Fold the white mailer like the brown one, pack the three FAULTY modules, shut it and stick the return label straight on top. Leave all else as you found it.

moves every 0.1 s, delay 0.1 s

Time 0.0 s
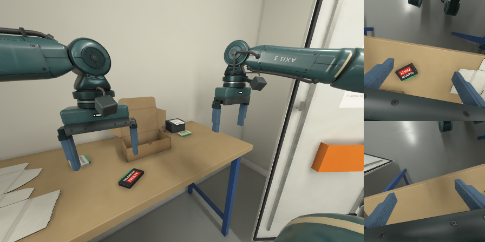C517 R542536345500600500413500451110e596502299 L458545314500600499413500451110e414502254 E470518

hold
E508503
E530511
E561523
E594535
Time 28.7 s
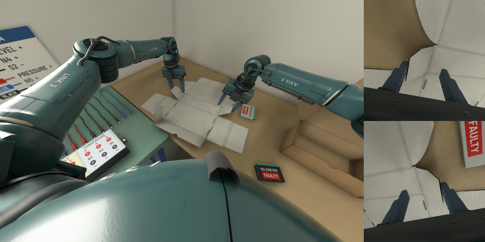C551 R553602354482598511584522450060e604546284 L499605385518598489584479450060e450538329 E514552

R472496516505500509500 L528496484495500491500
R473505516505500509500 L527504485495500492500
R477514513504500507500 L523515487496500493500
R484520510504500506500 L517520490497500493500
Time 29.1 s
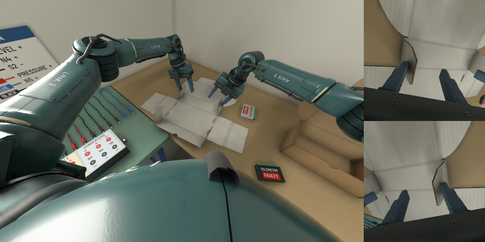C551 R541599361469593519580536452060e599548287 L511602378531593481580464453060e451538329 E514552

R491521506503500505500 L510522494497500494500
R497516500502500503500 L502516497498500497500
R504494483497500495500 L483494496503500505500
R510474465492500488500 L463473493507500513500
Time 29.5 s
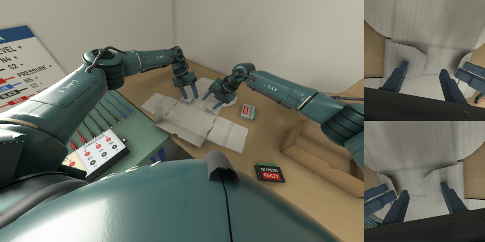C551 R537607364462590523577544454060e597554287 L516610375538590478577456454059e452544328 E514552

R508474450491500485500e517471494 L450474484509500515500
R507488441491500486500e518477491 L445489477508500515500
R520501443492500488500 L442502488506500512500
R536507448494500490500 L439507505505500510500
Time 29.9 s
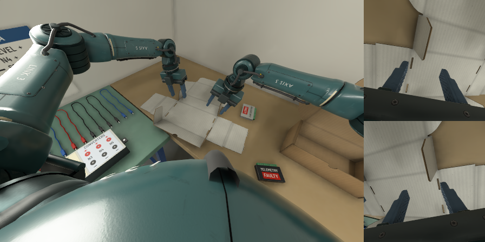C551 R540599344480597512584523450060e604545284 L497602369519598489584478450060e432529327 E514552

R545511453495500492500 L439511516504500508500
R545513458496500495500 L443513519502500506500
R539519467497500497500 L454519517501500504500e489506496
R529525477498499498500 L467525513
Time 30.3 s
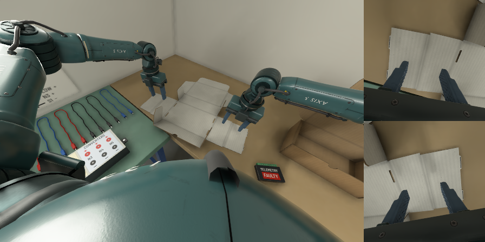C551 R557604324492600506585510449060e618544271 L471606374508600495586491449060e419529323 E514552

R516525488 L483524508
R505520496 L495520503
R500510500 L501511500
hold
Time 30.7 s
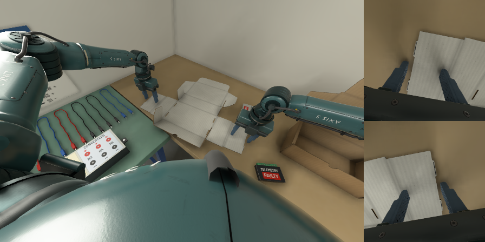C551 R565613318494600504586508449060e623547264 L462615378506600496586493449059e418533323 E514552

hold
R497501501 L502503496
R495500502 L503501493
R492500503 L505500491
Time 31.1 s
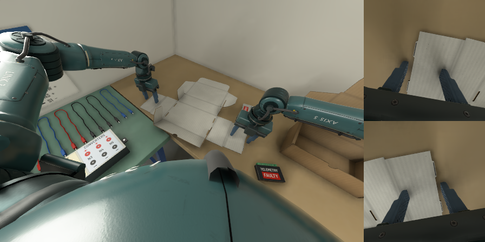C551 R565613318495600504586507449060e622547265 L462616378505600497586494449060e418533323 E514552

R492500504 L507500493499499499500
R495499503 L505499496
R496496503 L505497497
R495490503 L506491497
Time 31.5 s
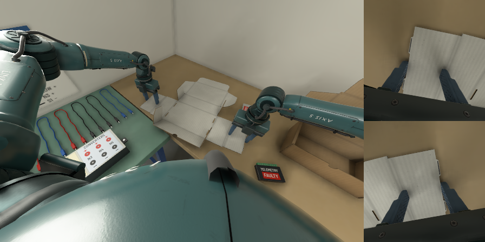C551 R563613318495600503586506449061e621547266 L463615375505600497586494450061e417532323 E514552

R493484503 L507485497
R491480505 L510481495
R488479507 L513480493
R485480509e493490510 L516481492
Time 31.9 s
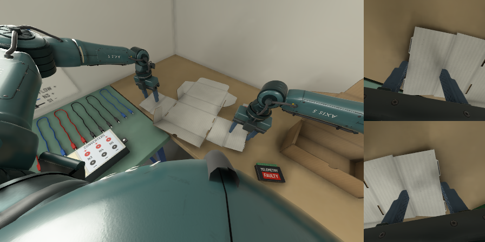C551 R562608319495600503586505449061e621545267 L464610375505600497586495450061e416530322 E514552

R482482510e491491512 L519483490
R479485512e489493514 L522486489
R482491511 L520492490
R498503501 L504504499
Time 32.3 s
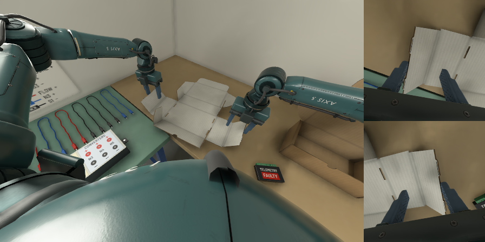C551 R557600322496600503586505449061e617541273 L469602372504600498587495450061e417525322 E514552

R516516491 L485517509
R523525487 L479525513
R520527489 L482527511
R509523494 L491523505
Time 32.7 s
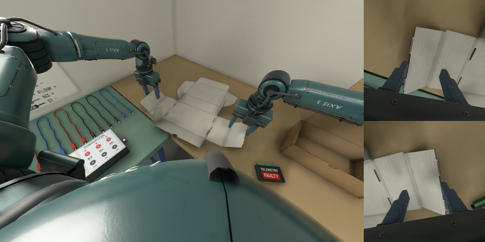C551 R561604320494600504586507449060e621543268 L465606374505600496586494450060e416528322 E514552

R499517500 L501518499
R491505505502500503500 L509506496499500497500
R488493508504500507500 L512494493496500493500
R486484508506500510500 L514484492495500490500
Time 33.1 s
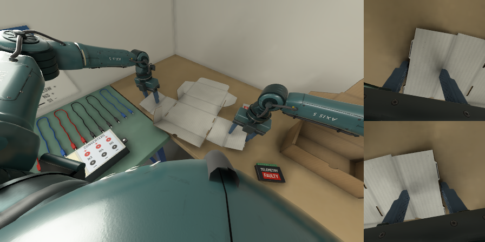C551 R562611319492600505586509449060e622546266 L464613375507600495586491450060e416532322 E514552

R482481510507500512500 L519481489493501488500
R482481511507500512500 L518482490493500487500
R483483510507500512500 L517483491493500488500
R489490506 L511490494496500493500
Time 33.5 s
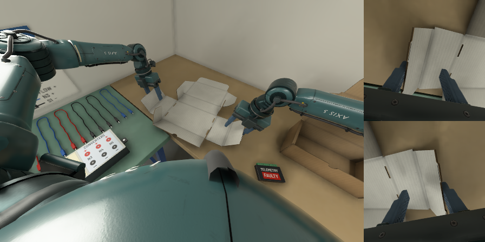C551 R555603323477596514583527451060e623546263 L471606371524596486583473452060e414532321 E514552

R496497503502500503500
hold
R500500500500500500500 L500500500
hold
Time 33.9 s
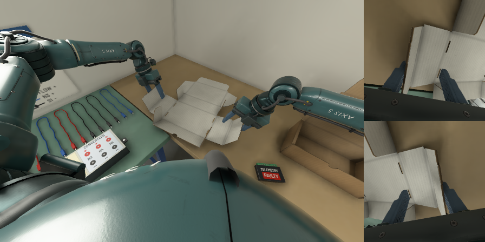C551 R553601324470594518581535453060e624547262 L473603370529594483581466453060e413533321 E514552

hold
R504502497500500500460 L496502502500500500460
R508503495500500500460 L492503504500500500460
R510502494500500500460 L490501505500500500460
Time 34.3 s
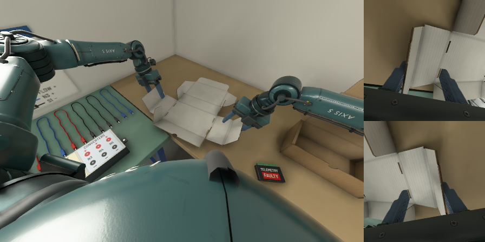C551 R553601324470594518581534453060e624547262 L473603370529594483581466453058e413533321 E514552

R509498495500500500460 L491498505500500500460
R503490498500500500460 L496490502500500500460e500493500
R497483502500500500467 L503483498
R491479505 L509479495
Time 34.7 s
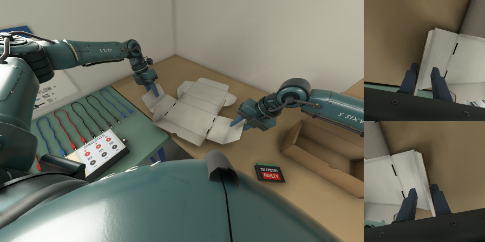C551 R556600322470594518581534453024e626546259 L469602372530594483581466453022e413532320 E514552

R488479507 L512479493
R484480510e490490517 L516480491
R481482512e487489520 L519483489
R480487511 L520487489
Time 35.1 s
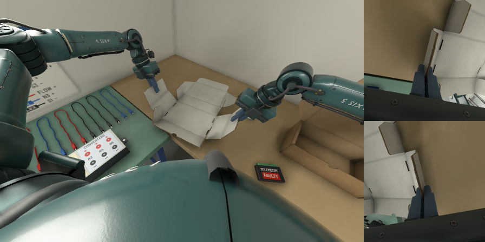C551 R552591325471594518581534452002e623543264 L474593369529594483582466453002e413528320 E514552

R482492510 L518492490
R489496507 L511496494
R496499503
L502500499
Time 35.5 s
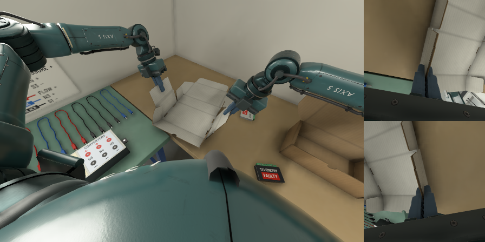C551 R545587329471594517581534452002e619541271 L481590365529594484582467453002e414526320 E514552

L501500499
hold
R500500500500500501540 L500500499499501499540
R500500500500500501540 L500500500499501499540
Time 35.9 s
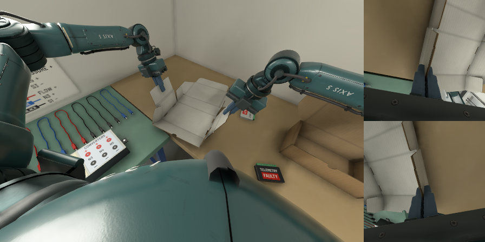C551 R545587329471594518581534452002e619541271 L481590365529594484582466453002e414526320 E514552

R500500500500500500540 L500500500500500500540
R500500500500499500540 L500500500500500500540
R500500500500499500533 L500500500500500500535
hold
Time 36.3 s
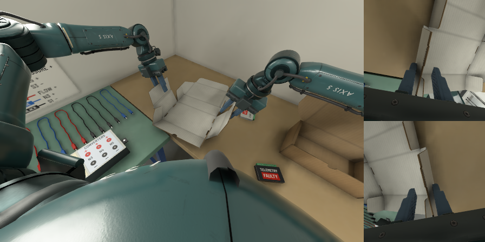C551 R545587329471594517581534453036e619541271 L481590365530594483581466453034e414526320 E514552

hold
hold
hold
L500499500
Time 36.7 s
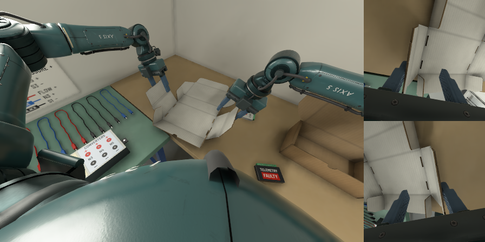C551 R545587329471594517581534453060e619541270 L481590365530594483581466453060e414526320 E514552

R501497499500500499500 L498496501500501501500
R510482496498497495500 L489482504504503504500
R516470495496492490500 L483470504508507506500
R504480506498478488500 L494478487513518500500
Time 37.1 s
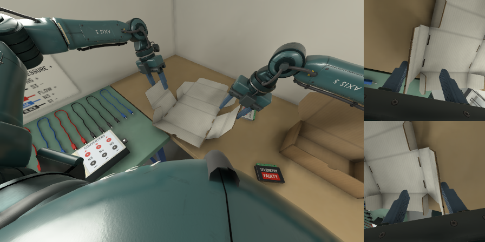C551 R548582328475596515584529455060e619539270 L478585366526596486581471449060e414524320 E514552

R488498522501464488500 L510495469516531493500
R479508530502458489500 L517505460517538489500
R478511531502457489500 L519506457517539487500
R481515528502457491500 L522507457518537487500e479510485
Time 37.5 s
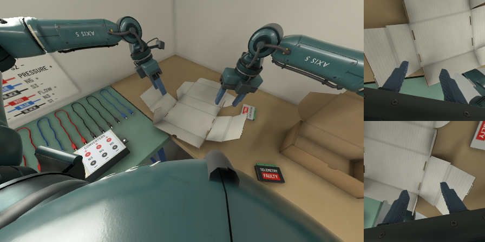C551 R543581337488599505599512505060e608535282 L482582352532595496545481413060e404523314 E514552

R485521527502457492500 L524511457519536486500e482510486
R490531524502457494500 L528516456520534484500
R493540520501458495500 L531520455521532482500
R496549516501464497500 L533522454522532481500
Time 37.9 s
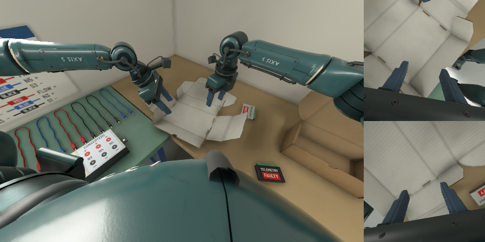C551 R537591348497600501577502564060e592537292 L493587333553585501492506401060e395528308 E514552

R498551512501472498500 L532524454522531481500
R500533506501484499500 L527531460519527483500
R500511502 L521535468514521487500
R500501500500499500500 L512524481508511492500
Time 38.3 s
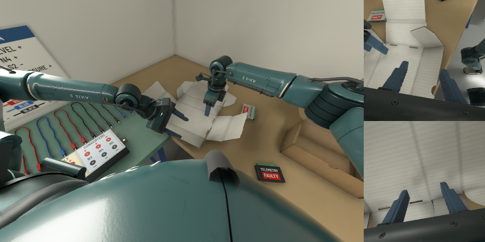C551 R536608352500600500551500586060e585546295 L506598315573568497458542419060e393538307 E514552

hold
R500500500 L500501500500500500500
hold
R499501500 L500502501
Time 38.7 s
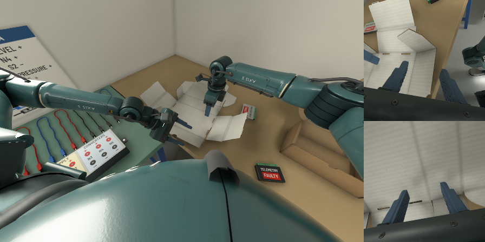C551 R536608352500600500550500586060e585546295 L508602311576564496456547424060e395543308 E514552

R497509498 L501512501
R495517497 L502521503e507506506
R496517498500499500500 L503519506
R499513499 L504511508500499500500
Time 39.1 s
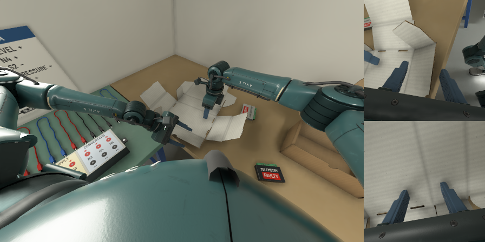C551 R534613351500600500550500586060e584548295 L508608312576565496456547424060e396544309 E514552

L504504508
R500507499 L505499510
L505493511
L505490511
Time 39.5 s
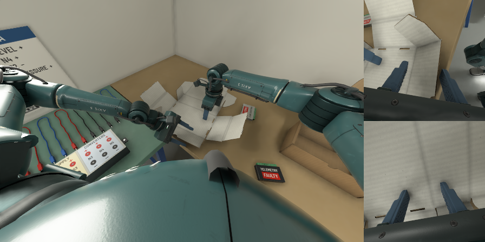C551 R534614352500600501550499587059e584549295 L510609316576565496456546423060e399545312 E514552

L504493507
L504496508
hold
hold
